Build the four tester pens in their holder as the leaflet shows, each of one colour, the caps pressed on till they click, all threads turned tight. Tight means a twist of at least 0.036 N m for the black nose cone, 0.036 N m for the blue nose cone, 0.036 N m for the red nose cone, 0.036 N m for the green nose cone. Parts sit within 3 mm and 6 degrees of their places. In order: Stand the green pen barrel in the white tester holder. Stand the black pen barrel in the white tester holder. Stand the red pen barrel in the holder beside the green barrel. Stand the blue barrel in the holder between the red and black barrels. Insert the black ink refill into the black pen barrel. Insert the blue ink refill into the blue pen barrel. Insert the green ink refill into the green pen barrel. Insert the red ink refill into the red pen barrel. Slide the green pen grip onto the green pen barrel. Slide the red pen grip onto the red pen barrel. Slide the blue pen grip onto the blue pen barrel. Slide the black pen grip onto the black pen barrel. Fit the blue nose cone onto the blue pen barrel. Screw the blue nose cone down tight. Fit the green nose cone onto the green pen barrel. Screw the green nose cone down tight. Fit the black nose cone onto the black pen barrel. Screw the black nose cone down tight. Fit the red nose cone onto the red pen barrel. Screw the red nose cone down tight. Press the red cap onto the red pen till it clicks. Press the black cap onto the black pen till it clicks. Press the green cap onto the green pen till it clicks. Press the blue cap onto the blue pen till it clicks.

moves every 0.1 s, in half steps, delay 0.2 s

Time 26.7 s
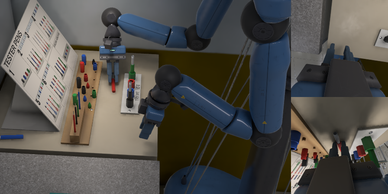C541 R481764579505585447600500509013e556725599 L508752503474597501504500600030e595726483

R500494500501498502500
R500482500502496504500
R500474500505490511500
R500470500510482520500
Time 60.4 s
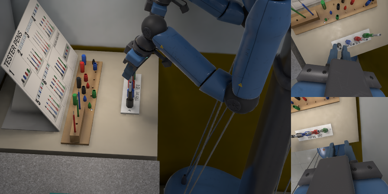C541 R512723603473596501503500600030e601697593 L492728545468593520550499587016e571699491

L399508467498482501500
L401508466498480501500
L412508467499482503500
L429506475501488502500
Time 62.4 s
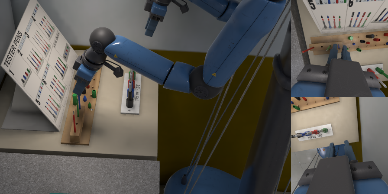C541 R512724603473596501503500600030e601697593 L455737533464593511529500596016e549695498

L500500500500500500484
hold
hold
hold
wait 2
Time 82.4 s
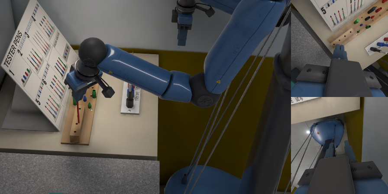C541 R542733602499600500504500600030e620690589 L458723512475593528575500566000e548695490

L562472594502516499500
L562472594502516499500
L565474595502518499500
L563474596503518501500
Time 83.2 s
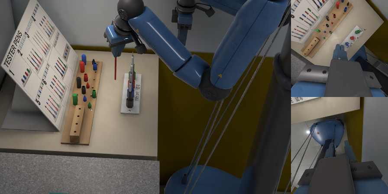C541 R542733602499600500504500600030e620690589 L488710557482592534589501545000e557696501

L533498553502508499500
L518508531502504499500
L509510513
L504506504500502500500
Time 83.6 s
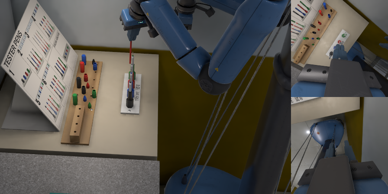C541 R543733603499600500504500600030e620690589 L497708571485592536592500538000e557696505

hold
hold
hold
hold
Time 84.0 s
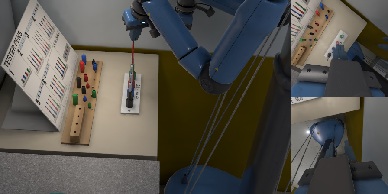C541 R542733602499600500504500600030e620690589 L498709572485592536593500538000e558696505

hold
L499502498
L499504498
L500506500
L500508500
L500512500
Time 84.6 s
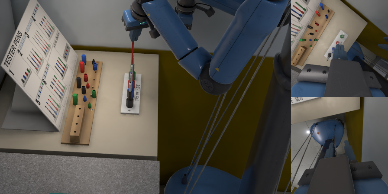C541 R542733602499600500504500600030e620690589 L498710572485592536593500538000e558696505

L500520500
L501528502499500498500
L501538502
L498548501497500499500
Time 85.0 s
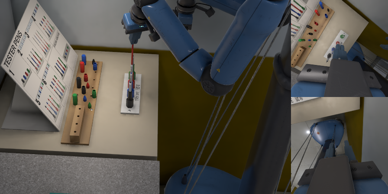C541 R542733602499600500504500600030e620690589 L498714572486592536593500538000e559696503

L500558500
L500562500
L502558499
L500550500
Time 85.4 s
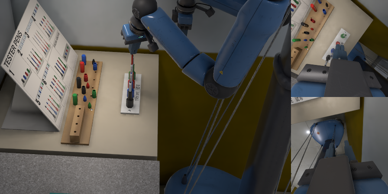C541 R542733603499600500504500600030e620690589 L497727572486593535593500537000e562697501

L500538500
L501522497
L500510500
L500502500
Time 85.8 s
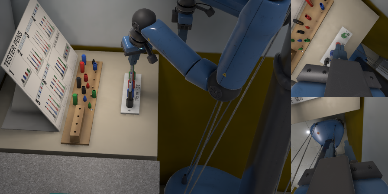C541 R542732602499600500504500600030e620690589 L497735572486593535593500537000e563698500

hold
hold
L500500500500500500524
hold
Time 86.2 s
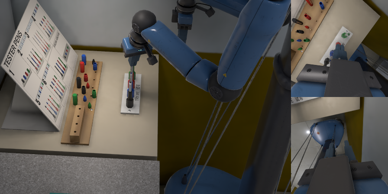C541 R542733602499600500504500600030e620690589 L498736572486593535593500538000e564698499

hold
hold
hold
hold
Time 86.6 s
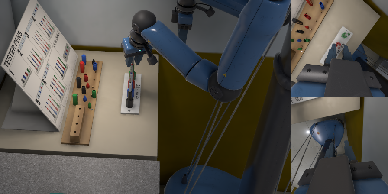C541 R542733602499600500504500600030e620690589 L497736572486593535593500538024e564698499

L502498499
L505488491
L505478482500498500500
L493468481500496500500
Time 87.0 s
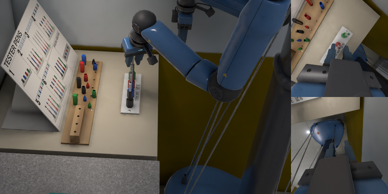C541 R542733603499600500504500600030e620690589 L498735571486593535593500538024e564698499

L478470486500492500500
L450496485499486498500
L429526477497480499500
L421546475497476499500
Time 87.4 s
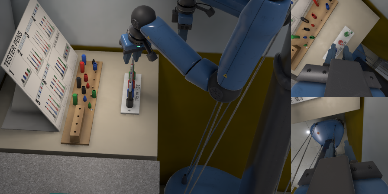C541 R543732602499600500504500600030e620690589 L492730567484593534590500544024e562697500

L421554475497476499500
L422558474497476499500
L428556476498478501500
L441550480500482500500
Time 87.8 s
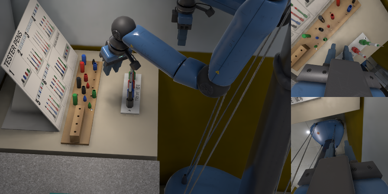C541 R542733603499600500504500600030e620690589 L475742562480594528581499559024e554695502

L456544484500486500500
L473534491498490501500
L489522496
L497510499
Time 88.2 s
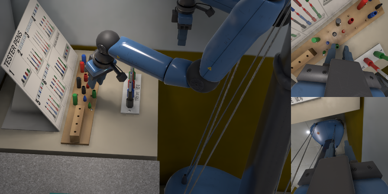C541 R542733602499600500504500600030e620690589 L464752558477594526574499568024e548693504

hold
L500500500500498500500
hold
hold
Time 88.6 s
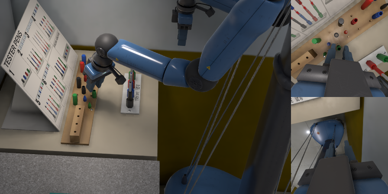C541 R543732602499600500504500600030e620690589 L464753558477594525573500568024e547693504

L500510500
L500522500
L500528500
L500526500
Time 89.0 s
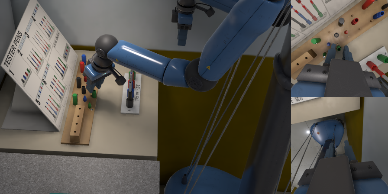C541 R542733602499600500504500600030e620690589 L464755558477594525573500569024e547693504

L500520500
L500514500
hold
hold
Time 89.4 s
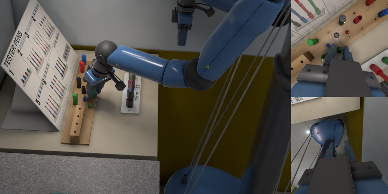C541 R542733602499600500504500600030e620690589 L464761558477594525573500569024e546693505

hold
L502500499500500500476
hold
hold
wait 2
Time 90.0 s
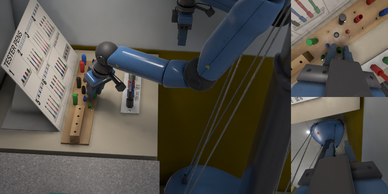C541 R542733602499600500504500600030e620690589 L464761558477594525573500569024e547693505

hold
L501492502
L504478503500502500500
L514464511500506500500
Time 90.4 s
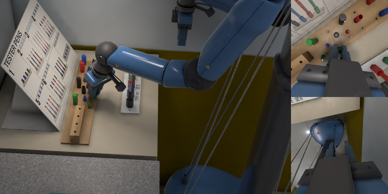C541 R542733602499600500504500600030e620690589 L464761558477594525573500569014e547693505

L529454523500510500500
L543446537500514500500
L557442548500518500500
L564438553499520498500
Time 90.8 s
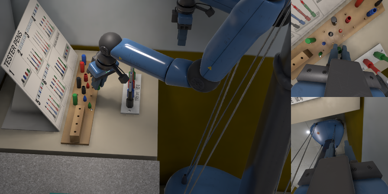C541 R542733602499600500504500600030e620690589 L470750563478594527578500563014e550694505

L565438555499522498500
L565440555499524498500
L565440555500522500500
L561446550500520500500
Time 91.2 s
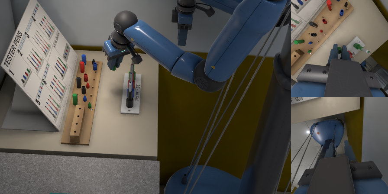C541 R543733603499600500504500600030e620690589 L485737575483594529587500549014e554695507

L552460541499516498500
L538478532499510498500
L523496520500506500500
L512502510
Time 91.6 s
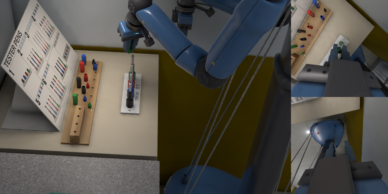C541 R543733603499600500504500600030e620690589 L496728585487594530592501539014e556694510

hold
L501500502
hold
L500500500
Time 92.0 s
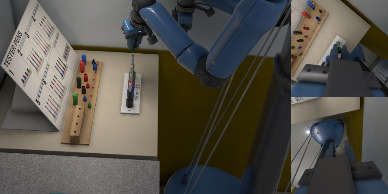C541 R542733602499600500504500600030e620690589 L498728586487594531593501538014e556694510

L500502500
L501506497
L501512497
L500518500
L500520500
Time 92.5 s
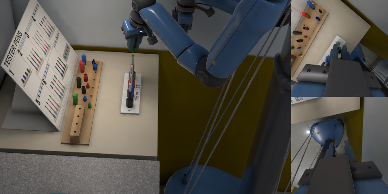C541 R542733603499600500504500600030e620690589 L498729586487594531593501538014e557694510

L502516499
L502512499
L500508500
L500504500
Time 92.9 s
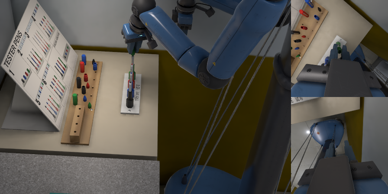C541 R542733602499600500504500600030e620690589 L498733586487594531593501538014e557695509

L500504500
L500506500
hold
hold
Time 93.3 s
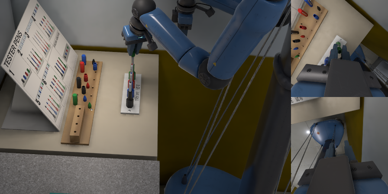C541 R542733602499600500504500600030e620690589 L498734586487594531593501538014e558695509

hold
L500508500
L500518500
L500526500
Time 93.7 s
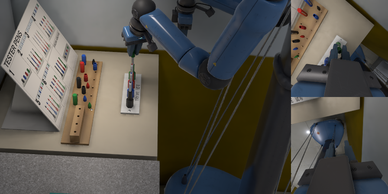C541 R542733602499600500504500600030e620690589 L498735586487594531593501538014e558695509

L500530500
L500526500
L500520500
L500512500
